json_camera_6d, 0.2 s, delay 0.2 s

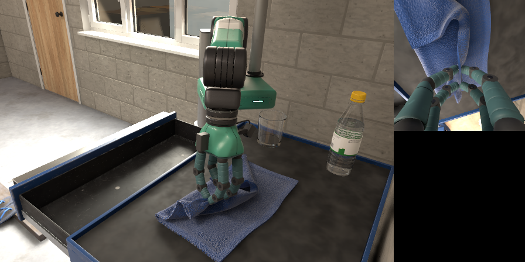R 40 126 616, -4 95 30, 61 26 -75, 0, tips 20 -7 147, 18 9 148, -18 8 147, -18 -8 147. Camera 572, 2 -89 -45
{"arm": {"position": [0.040, 0.126, 0.616], "rotation": [0.789, -0.154, 0.595, 0.613, 0.260, -0.746], "gripper": 0.000, "thumb": [0.020, -0.007, 0.147], "index": [0.018, 0.009, 0.148], "middle": [-0.018, 0.008, 0.147], "ring": [-0.018, -0.008, 0.147]}}

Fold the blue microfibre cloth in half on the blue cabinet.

{"arm": {"position": [0.062, 0.152, 0.595], "rotation": [0.604, -0.137, 0.785, 0.796, 0.151, -0.586], "gripper": 0.000, "thumb": [0.018, 0.024, 0.127], "index": [0.018, -0.035, 0.115], "middle": [-0.018, -0.035, 0.115], "ring": [-0.018, 0.034, 0.116]}}
